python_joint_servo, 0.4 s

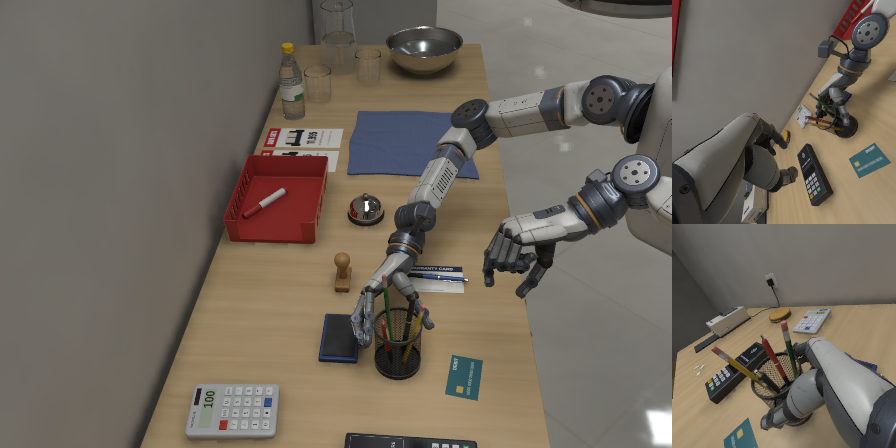R joints 25 63 -44 92 101 -10 29, 531 -221 76, 32 80 -52, 94 -34 5, 96, tips 15 -9 124, 21 105 125, 4 104 125, -13 105 122, -28 103 103. L joints 94 21 -84 116 44 -73 44, 453 -77 241, 47 5 -88, -58 77 -26, 19, tips 15 -23 125, 15 -70 126, 6 -44 74, -10 -40 66, -21 -39 60. Torso joints 646. Camera 1027 299 888, -46 -63 -63, -78 63 -5
right.servo_j([0.429, 1.104, -0.766, 1.611, 1.758, -0.180, 0.513])
right.gripper.move(0.096)
right.move_thumb(0.015, -0.009, 0.124)
right.move_index(0.021, 0.105, 0.125)
right.move_middle(0.004, 0.104, 0.125)
right.move_ring(-0.013, 0.105, 0.122)
right.move_little(-0.028, 0.103, 0.103)
left.servo_j([1.640, 0.362, -1.465, 2.031, 0.761, -1.275, 0.776])
left.gripper.move(0.019)
left.move_thumb(0.015, -0.023, 0.125)
left.move_index(0.015, -0.070, 0.126)
left.move_middle(0.006, -0.044, 0.074)
left.move_ring(-0.010, -0.040, 0.066)
left.move_little(-0.021, -0.039, 0.060)
torso.move(0.646)

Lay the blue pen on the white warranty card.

right.gripper.move(0.090)
right.move_thumb(0.015, -0.005, 0.125)
right.move_index(0.021, 0.099, 0.125)
right.move_middle(0.004, 0.100, 0.125)
right.move_ring(-0.013, 0.100, 0.122)
right.move_little(-0.028, 0.100, 0.105)
left.move_thumb(0.015, -0.024, 0.125)
left.move_little(-0.021, -0.039, 0.059)
